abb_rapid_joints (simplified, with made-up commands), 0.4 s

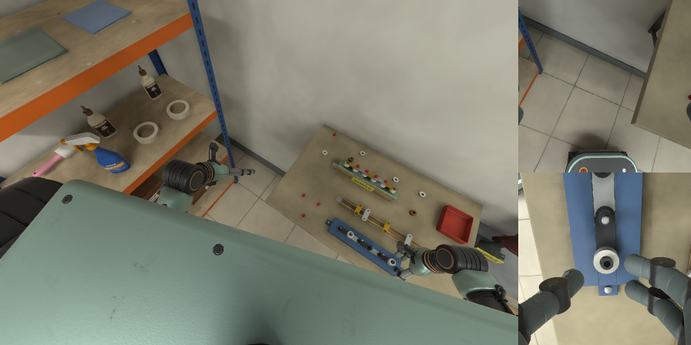R joints -29 48 103 44 -68 30, 284 -450 929, 2 -1 -100, 94 -34 2, 32, tips 0 -25 146, 12 23 147, -12 24 147. L joints -28 4 138 12 -72 96, 393 204 1095, 60 -17 -78, -2 -98 20, 126, tips 0 75 145, 12 -74 147, -12 -74 147. Torso joints 945. Base. Camera 112 17 1687, 44 13 -89, 29 -96 0
T_ROB_R: MoveAbsJ [-29.3,48.5,102.6,43.7,-68.3,29.9], v10, fine, tool0;
T_ROB_R: g_MoveTo 31.7;
T_ROB_R: Set_thumb [0.0,-25.2,146.0];
T_ROB_R: Set_index [11.5,23.5,146.7];
T_ROB_R: Set_middle [-11.5,23.7,146.8];
T_ROB_L: MoveAbsJ [-28.2,3.8,138.3,12.0,-72.2,96.0], v10, fine, tool0;
T_ROB_L: g_MoveTo 126.1;
T_ROB_L: Set_thumb [0.0,75.1,145.4];
T_ROB_L: Set_index [11.5,-74.1,146.5];
T_ROB_L: Set_middle [-11.5,-74.1,146.5];
Set_torso [945.0];
Set_base [0.0,0.0,0.0];

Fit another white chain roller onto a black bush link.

T_ROB_R: MoveAbsJ [-30.4,50.8,104.3,45.2,-68.2,31.6], v30, fine, tool0;
T_ROB_R: Set_thumb [0.0,-25.3,146.0];
T_ROB_R: Set_index [11.5,23.6,146.6];
T_ROB_R: Set_middle [-11.5,23.8,146.7];
Set_base [0.0,0.1,0.0];
